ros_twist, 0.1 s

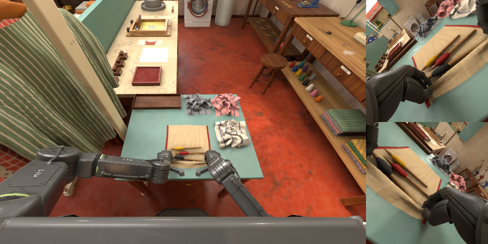R 372 -122 812, -1 0 -100, 100 0 -1, 0, tips 13 39 102, 20 46 104, 5 47 104, -9 36 47, -18 35 43. L 372 69 812, -1 -1 -100, -100 0 1, 0, tips 15 -39 101, 21 -48 104, 5 -45 103, -8 -36 47, -18 -35 43. Base. Head 0 54. Camera 124 0 1500, 58 0 -81, 0 -100 0

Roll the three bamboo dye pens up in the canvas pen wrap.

right_twist: {linear: {x: 0.007, y: 0.006, z: 0.030}, angular: {x: 0.00, y: 0.00, z: 0.00}}
right_gripper: {position: 0.000}
right_thumb: {thumb_x: 0.000, thumb_y: 0.000, thumb_z: 0.000}
right_index: {index_x: 0.000, index_y: 0.000, index_z: 0.000}
right_middle: {middle_x: 0.000, middle_y: 0.000, middle_z: 0.000}
right_ring: {ring_x: 0.000, ring_y: 0.000, ring_z: 0.000}
right_little: {little_x: 0.000, little_y: 0.000, little_z: 0.000}
left_twist: {linear: {x: 0.009, y: 0.000, z: 0.042}, angular: {x: 0.00, y: 0.00, z: 0.00}}
left_gripper: {position: 0.000}
left_thumb: {thumb_x: 0.000, thumb_y: 0.000, thumb_z: 0.000}
left_index: {index_x: 0.000, index_y: 0.000, index_z: 0.000}
left_middle: {middle_x: 0.000, middle_y: 0.000, middle_z: 0.000}
left_ring: {ring_x: 0.000, ring_y: 0.000, ring_z: 0.000}
left_little: {little_x: 0.000, little_y: 0.000, little_z: 0.000}
cmd_vel: {linear: {x: 0.000, y: 0.000}, angular: {z: 0.00}}
head: {pan: 0.00, tilt: 0.00}
